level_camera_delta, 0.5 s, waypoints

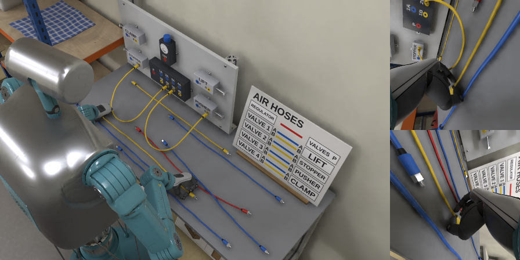R -18 1338 776, 38 88 -28, 69 -7 72, 5, tips 17 33 106, 18 62 108, 7 43 74. L -435 1338 1189, -30 88 36, -68 7 -73, 6, tips 17 -32 106, 18 -62 108, 6 -43 74. Base. Camera 1337, 0 77 64, 100 0 0

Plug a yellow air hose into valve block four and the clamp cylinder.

R500502500500500500495t500504501i500495500m500500500 L499503500500500500494t501495500i500505500m500500499 B500500500
